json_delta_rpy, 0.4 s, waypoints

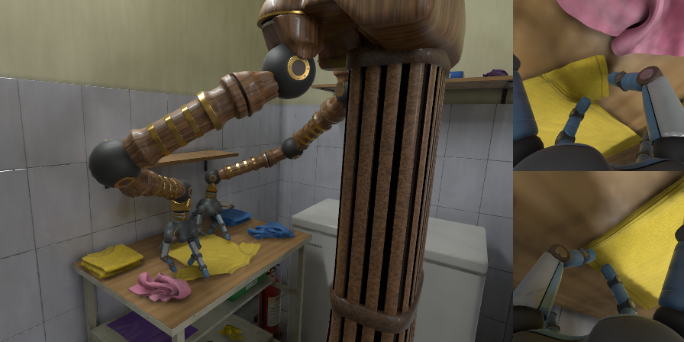R 734 -139 22, 5 10 -99, 5 99 10, 20, tips 0 -20 178, 146 0 158, 0 20 179, -146 0 157. L 539 187 46, 1 -1 -100, 14 99 -1, 48, tips 0 34 179, 146 0 158, 0 -34 179, -146 0 158. Base. Camera -284 890 592, 57 -81 -17, -82 -58 3

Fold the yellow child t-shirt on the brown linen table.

{"right": {"position": {"x": 0.0, "y": 0.1, "z": 0.0}, "thumb": {"thumb_x": 0.0, "thumb_y": 0.0, "thumb_z": 1.0}, "index": {"index_x": -0.1, "index_y": 0.0, "index_z": 0.1}, "middle": {"middle_x": 0.0, "middle_y": -0.3, "middle_z": 0.1}, "ring": {"ring_x": -0.1, "ring_y": 0.0, "ring_z": -0.1}}, "left": {"position": {"x": -21.4, "y": 5.3, "z": -6.8}, "rotation": {"roll": 0.4, "pitch": 0.5, "yaw": -0.3}, "thumb": {"thumb_x": 0.0, "thumb_y": 0.2, "thumb_z": 0.2}, "index": {"index_x": 0.3, "index_y": 0.0, "index_z": -0.3}, "middle": {"middle_x": 0.0, "middle_y": 0.4, "middle_z": 0.0}, "ring": {"ring_x": -0.7, "ring_y": 0.0, "ring_z": -0.1}}, "base": {"forward": 0.2, "left": 0.0, "turn_left": 0.0}}
